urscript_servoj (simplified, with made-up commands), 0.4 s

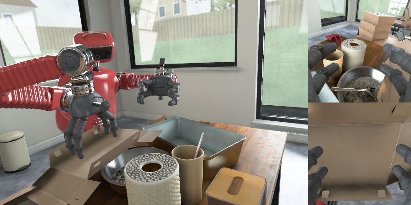R joints 11 106 22 103 -64 99 -56, 449 -477 117, -3 11 -99, -25 -96 -10, 108, tips 18 -62 147, 18 62 147, -18 62 147, -18 -62 147. L joints 107 -8 -76 69 -94 19 -86, 608 -368 227, 23 -97 -11, -97 -24 10, 68, tips 18 42 147, 18 -42 146, -18 -42 147, -18 42 147. Torso joints 170. Camera 842 -935 360, -38 89 -24, 92 38 -8
right: servoj([0.1857, 1.8457, 0.3921, 1.7998, -1.1251, 1.7332, -0.9718])
right: rq_move(36)
right: set_thumb([0.018, -0.062, 0.147])
right: set_index([0.018, 0.062, 0.147])
right: set_middle([-0.018, 0.062, 0.147])
right: set_ring([-0.018, -0.062, 0.147])
left: servoj([1.8725, -0.1428, -1.3302, 1.1965, -1.6333, 0.3258, -1.5084])
left: rq_move(118)
left: set_thumb([0.018, 0.042, 0.147])
left: set_index([0.018, -0.042, 0.146])
left: set_middle([-0.018, -0.042, 0.147])
left: set_ring([-0.018, 0.042, 0.147])
set_torso([0.170])

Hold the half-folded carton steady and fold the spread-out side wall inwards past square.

right: servoj([0.3020, 1.8443, 0.3388, 1.8182, -1.1140, 1.7513, -0.9653])
right: rq_move(35)
left: servoj([1.9041, -0.1396, -1.3019, 1.2331, -1.7319, 0.3535, -1.4200])
left: rq_move(117)
left: set_index([0.018, -0.042, 0.147])
set_torso([0.149])
